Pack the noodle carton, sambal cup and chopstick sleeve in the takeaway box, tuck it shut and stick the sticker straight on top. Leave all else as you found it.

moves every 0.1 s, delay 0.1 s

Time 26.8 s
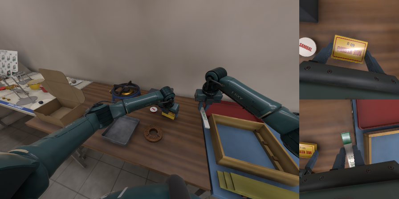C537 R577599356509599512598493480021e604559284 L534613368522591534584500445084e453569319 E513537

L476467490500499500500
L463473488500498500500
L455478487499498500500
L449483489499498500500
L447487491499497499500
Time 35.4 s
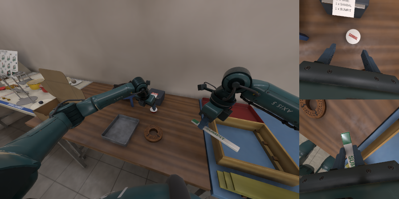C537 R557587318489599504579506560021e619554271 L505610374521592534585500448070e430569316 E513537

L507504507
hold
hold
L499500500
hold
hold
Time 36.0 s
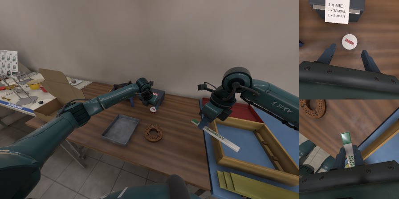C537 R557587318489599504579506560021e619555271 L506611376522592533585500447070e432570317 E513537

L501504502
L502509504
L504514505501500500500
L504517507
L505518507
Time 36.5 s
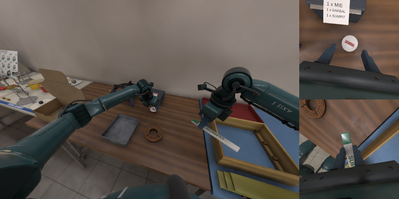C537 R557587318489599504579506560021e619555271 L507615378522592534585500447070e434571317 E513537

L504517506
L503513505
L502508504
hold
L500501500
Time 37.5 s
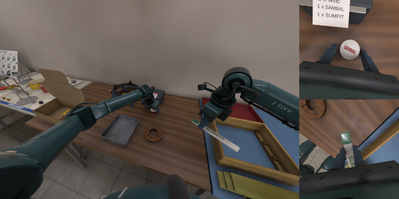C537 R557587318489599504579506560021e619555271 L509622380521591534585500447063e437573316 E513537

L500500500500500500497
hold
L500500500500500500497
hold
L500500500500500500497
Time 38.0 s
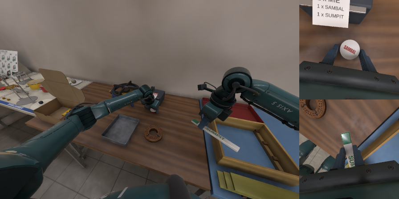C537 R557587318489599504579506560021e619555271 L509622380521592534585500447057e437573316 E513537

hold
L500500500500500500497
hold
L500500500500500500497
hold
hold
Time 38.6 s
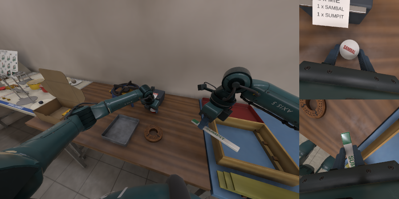C537 R557587318489599504579506560021e619555271 L509622380521592534585500447049e437573316 E513537

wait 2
L500495500
L500488499
L499478499
L499471498
L498465494
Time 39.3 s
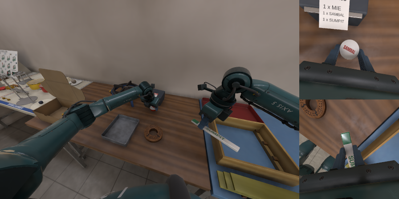C537 R557587318489599504579506560021e619554271 L509614380521591534585500447049e436570318 E513537

L497463490500499501500
L495465482500498501500
L494468473500497501500
L491475465500497501500
L490481460500497501500
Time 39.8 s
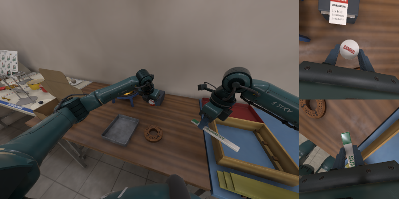C537 R557587318489599504579506560021e619555271 L506596368519592536587501450049e430564318 E513537

L489487457500497501500
L490489456500497501500
L490490457500497501500
L491490460500497501500
L493492470
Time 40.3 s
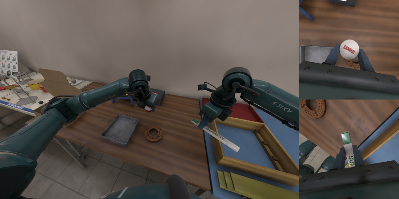C537 R557587318489599504579506560021e619555271 L501589346516591538589503455049e422564316 E513537

L496494480499499501500
L498497490
hold
hold
hold
hold
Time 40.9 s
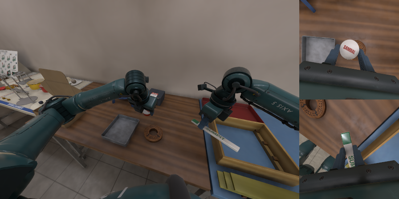C537 R557587318489599504579506560021e619555271 L500587340514592537590504456049e422564316 E513537

B500502500
B500504500
B500507500
B499509501
B499511501
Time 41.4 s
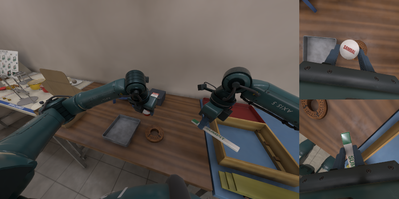C537 R557587318489599504579506560021e620554271 L500588340514592537590504456049e422564316 E513537

B499513501
B499515500
B499517501
R500500500 B499519501
B499521501
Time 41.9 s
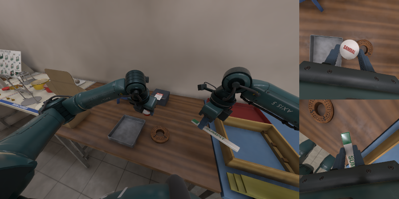C537 R557587318489599504579506561021e619555271 L500587340514592537590504456049e422564316 E513537

B499523501
B499525501
B499526501
B498528501
B498530502
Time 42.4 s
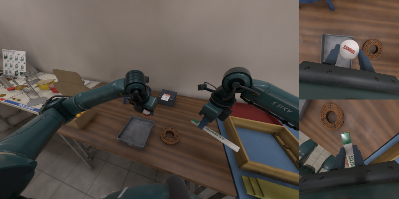C537 R557588318489599504579506560021e619555271 L500588340514592537590504456049e422564316 E513537

B498531502
B498532502
B498534501
B498535501
B498536502
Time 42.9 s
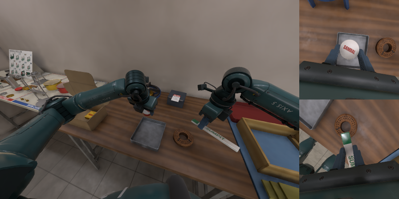C537 R557587318489599504579506560021e619555271 L500588340515592537590504456049e422564316 E513537

B498537502
B498538502
B498539502
B498539502
B498540502
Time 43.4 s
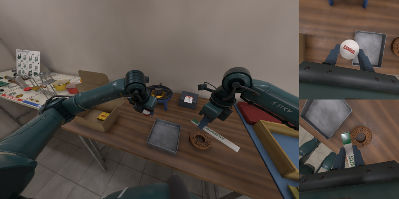C537 R558587318489599504579506560021e620555271 L500588340515592537590504456049e422564316 E513537

B498541502
B497541502
B497540502
B498541502
B498541502
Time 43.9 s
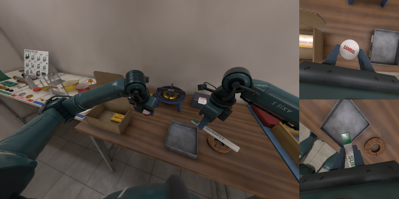C537 R557587318489599504579506560021e619555271 L500587341514592537590504456049e421564316 E513537

B498541502
B498540502
B498540501
B497540501
B497540502
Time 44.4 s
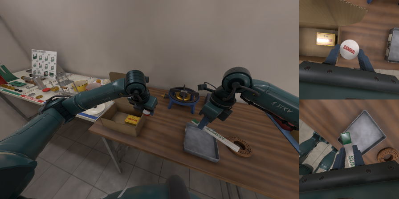C537 R557588318489599504579506560021e619555271 L500588340514592537590504456049e421564316 E513537

B498538502
B498537502
B498536502
B498535502
B498534502
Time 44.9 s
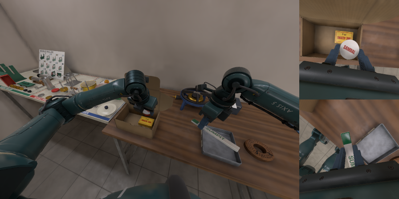C537 R558587318489599504579506560021e621555270 L500588340515592537590504456049e424564316 E513537

B498533501
B498532501
B499530501
B499528502
B498526502
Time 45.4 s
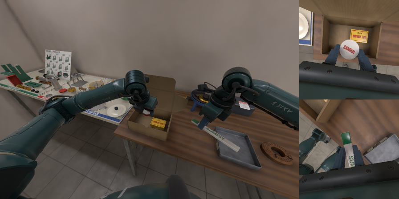C537 R557588318489599504579506560021e621555270 L500588340515592537590504456049e423564316 E513537

B498525501
B499524501
B499522501
B499520501
B499517501
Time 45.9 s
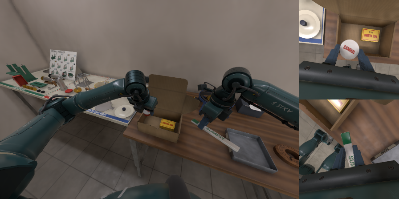C537 R558587318489599504579506560021e620554271 L500588340515592537590504456049e422564316 E513537

B499515501
B499513501
B499511500
B500509500
B500507500
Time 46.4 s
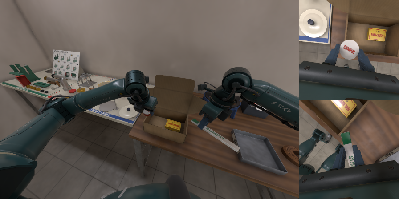C537 R558587318489599504579506560021e620555271 L500587340515592537590504456049e422564316 E513537

B500505500
hold
hold
hold
L505502502500499500500
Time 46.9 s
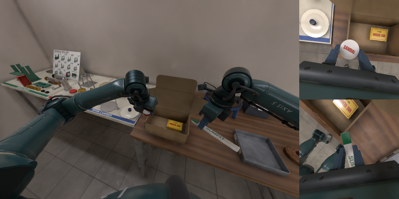C537 R557587318489599504579506560021e619555271 L500588341514592537590504456049e422564316 E513537

L512504505500498500500
L522507510501497501500
L528509513501496502500
L531512513501495502500
L529514512501495501500
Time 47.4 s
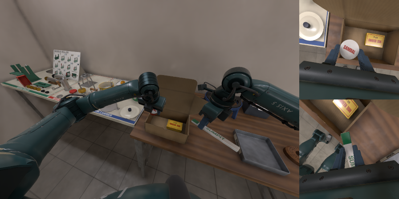C537 R557587318489599504579506560021e619555271 L511592346510592538592506462049e435564319 E513537

L521513509501496500500
L513510506501497500500
L506505503
hold
hold
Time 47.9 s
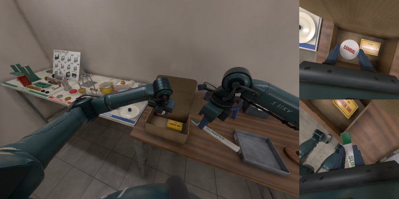C537 R557587318489599504579506561021e619555271 L518596349508592540594507466049e442566320 E513537

hold
L500506502
L501514505
L501524508
L502531509
L501532508
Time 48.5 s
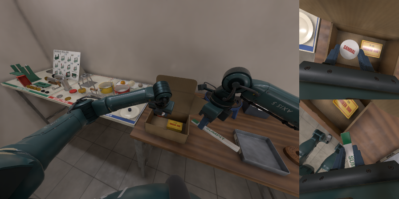C537 R557587318489599504579506560021e619555271 L518604351508592539594507466049e441569319 E513537

L501530506
L501527504
L501524502
L501518500
L500513500
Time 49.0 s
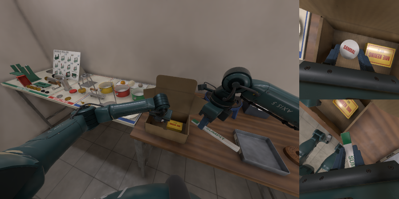C537 R557587318489599504579506560021e619555271 L519619353507592540594507466049e441575316 E513537

L500507500
L500503500500500500513
hold
L500500500
hold
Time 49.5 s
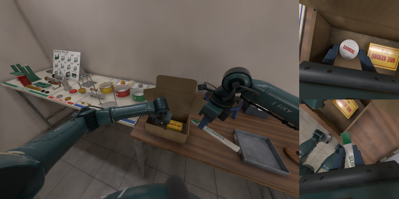C537 R557587318489599504579506560021e619555271 L519621353508591540594507466062e441576316 E513537

hold
hold
L500495500
L500488499
L499477498
L499468496
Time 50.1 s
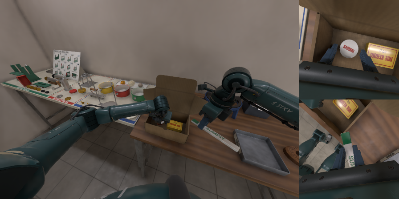C537 R557587318489599504579506560021e619555271 L519616353508591540594507466062e441574317 E513537

L498459493500501500500
L496455490500503500497
L494456491500506500500
R499500501 L491460495500510499500
R493501504500498500500 L486468501499514499497
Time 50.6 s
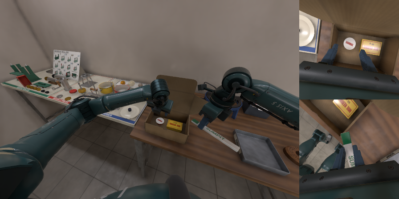C537 R557588318489599504579506560021e619555271 L516594349512591539590506457059e438564320 E513537

R486502508500494501500 L481477507499516499500
R474503514499490501500 L477484513499518499497
R465503520499487502500 L474489516499518499500
R459503524499485502500 L473492518499518499497
R457503525499484502500 L473495519499518499500
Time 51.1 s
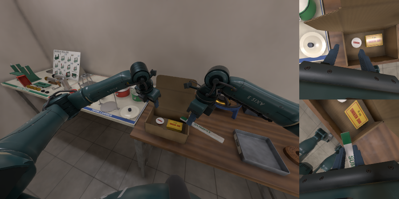C537 R543589326486599500566509574021e607555282 L504585356526591532572504431050e422560317 E513537

R456503525499483502500 L474496519499518499497
R456504525499483502500 L473497519499518499500
R460509523500484502500 L473496518500518499497
R465514519500485502500 L473496518500518499500
R476514514500489502500 L474495517500518499497
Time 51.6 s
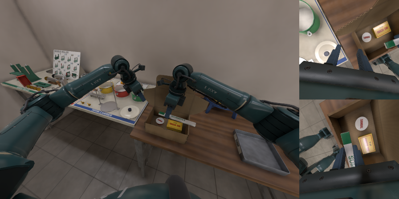C537 R520593338483598493540513591021e585554294 L489583366537591521545502411044e412558313 E513537

R486512509500493502500 L476494516499516499500
R494507504 L482494512500512499497
R498502501500499500500 L488496507500508499500
R500500500 L494498503500504500497
hold
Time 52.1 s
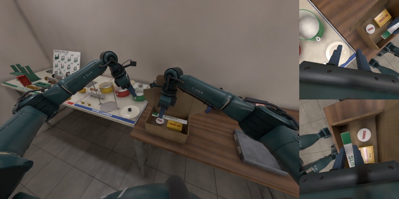C537 R516596341483598492534514593021e581555296 L480580371542590512527501404035e410557312 E513537

L501500500500500500497
L500500500500500500500
L500500500500500500497
R500501500
R498506499
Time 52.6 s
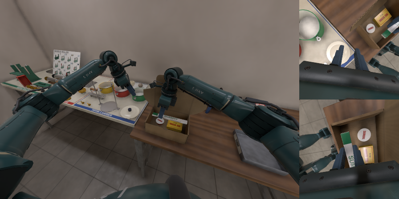C537 R516597341482598492534514593021e581555296 L480580371542590512527501404029e410557312 E513537

R496514497
R494524495
R493532494
R493535495
R495533497
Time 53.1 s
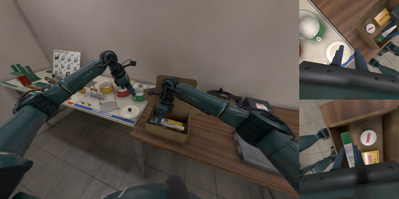C537 R513611338482598491534514593021e580562294 L480580371542590512527501404029e410557312 E513537

R498529499
R500525500
R500519501
R500514501
R500507501
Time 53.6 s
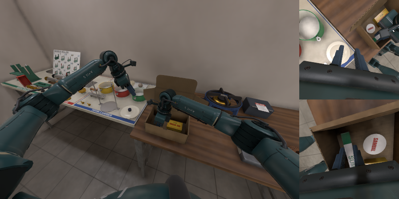C537 R513622338482598492534514593021e579567293 L480580371542590512527501404029e410557312 E513537

R500503500501500501508
hold
R501500500500500500500
hold
hold
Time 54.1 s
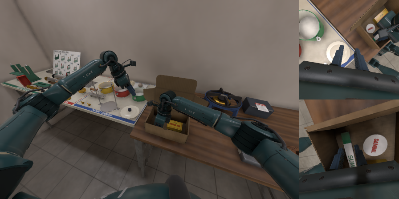C537 R513622338482598492534514593029e579568293 L480580371542590512527501404029e410557312 E513537

hold
R500495500 L502498501500503500500
R500488499 L504496501500506500500
R500478500 L508493502500511500500
R500468500 L511490503500515499500
R502459500 L512487504500517499500
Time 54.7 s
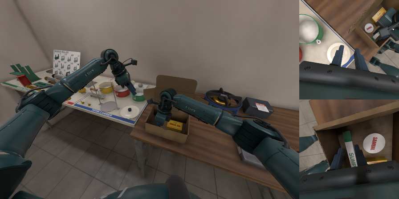C537 R513616338482598492534514593029e580564294 L483578372543590507515501401029e415555315 E513537

R504455500 L512486504499517499500
R509453496501500501500 L512486504499518499500
R515457492502500503500 L512488504500518499500
R524462489503500504500 L512489503500518499500
R532467488504500505500e536497485 L512491502500516499500
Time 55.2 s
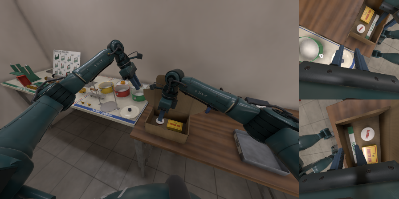C537 R518592336479598495534512593029e589554293 L489571374545589492482500402029e428549320 E513537

R537472491505500506500 L510496502500512499500
R541475494505500506500 L507499501500508500500
R543478497504500505500
R544479500504500505500 L501500500500501500500
R545481503504500505500
